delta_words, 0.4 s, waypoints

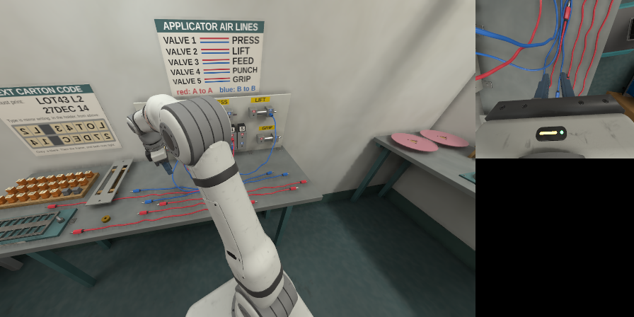R -293 445 514, 13 99 7, 44 1 -90, 22. Base. Head -29 37. Camera 601, 0 60 80, 100 0 0

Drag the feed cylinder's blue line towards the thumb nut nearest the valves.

R left 37 down 69 away 1 tipnear 2 cw 17 tipleft 3 B500500500
